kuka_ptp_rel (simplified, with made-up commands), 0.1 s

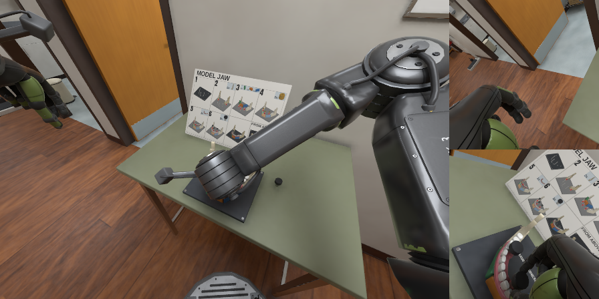R joints 115 11 -108 127 -115 83 -60, 373 12 957, 5 -1 -100, 100 0 5, 14, tips 15 26 124, 15 67 126, 6 45 63, -10 43 56, -22 41 51. L joints 131 69 -96 112 79 -102 65, 434 371 1156, 1 1 -100, -86 -50 -2, 40, tips 15 -19 125, 24 -74 126, 6 -74 125, -10 -40 66, -22 -39 59. Torso joints 382. Base. Head -3 44. Camera 104 -1 1354, 72 -3 -70, -5 -100 0

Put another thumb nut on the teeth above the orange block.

R: PTP_REL {A1 -0.22, A2 -0.29, A3 0.34, A4 -0.71, A5 0.52, A6 -0.30, A7 -0.36}
R: GRIP(15.0)
R: SET_middle({middle_x 0.0, middle_y -0.5, middle_z 2.0})
R: SET_little({little_x -0.2, little_y -0.5, little_z 1.5})
